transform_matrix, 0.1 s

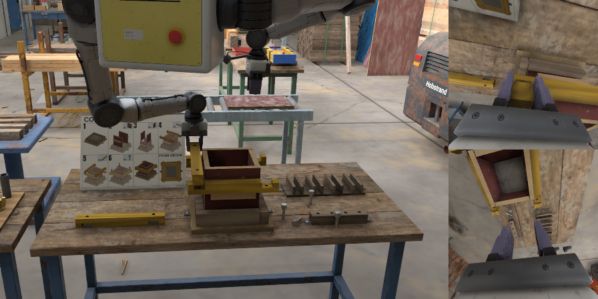R 350 -200 450, -1 5 -100, 95 30 0, 40. L 385 23 202, -5 -2 -100, 31 -95 0, 35. Camera -1210 -423 826, 91 19 -36, 21 -98 2
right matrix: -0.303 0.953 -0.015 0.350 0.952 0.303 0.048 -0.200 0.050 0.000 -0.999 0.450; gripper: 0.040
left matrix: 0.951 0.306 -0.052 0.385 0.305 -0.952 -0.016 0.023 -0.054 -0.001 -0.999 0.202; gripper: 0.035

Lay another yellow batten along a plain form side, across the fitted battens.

left matrix: 0.951 0.305 -0.059 0.386 0.304 -0.952 -0.018 0.019 -0.062 0.000 -0.998 0.199; gripper: 0.000
